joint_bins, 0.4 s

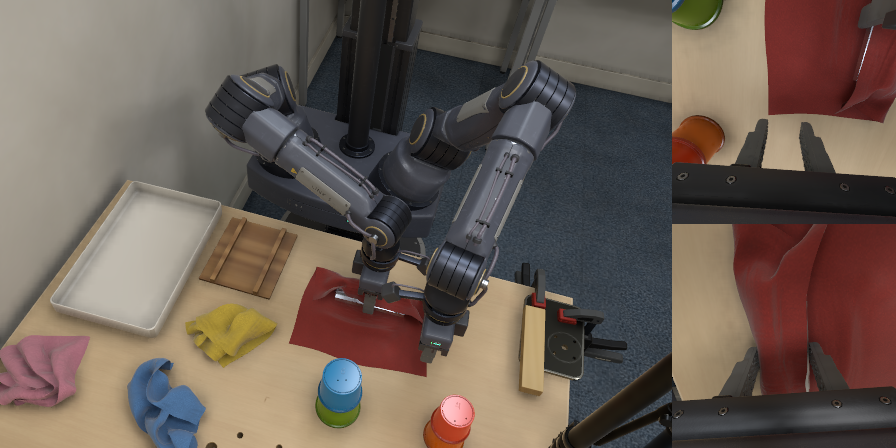R joints -26 64 37 80 -49 71 -16, 401 158 15, 0 0 -100, 100 5 0, 53. L joints 12 29 11 87 -28 66 -76, 505 285 72, 0 0 -100, -100 -7 0, 34. Torso joints 325. Base. Camera 1049 234 988, -63 -16 -76, -31 95 6

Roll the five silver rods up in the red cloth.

128 128 129 128 129 129 127 113 128 128 128 128 128 128 128 78 128 128 128 128
